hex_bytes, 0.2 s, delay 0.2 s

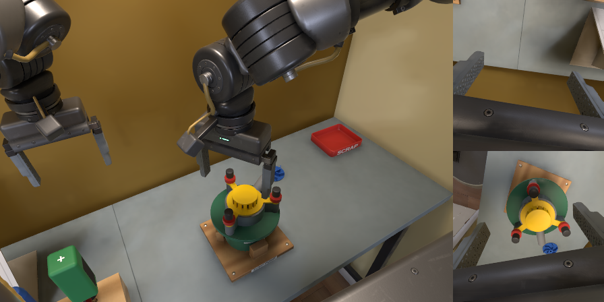R -2 368 358, 1 100 0, -88 1 48, 110. L -292 346 377, 0 100 0, -91 0 -41, 110. Camera 1432, -3 65 76, 100 4 0

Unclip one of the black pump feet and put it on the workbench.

8068067FC80381180C000800800800800800800000
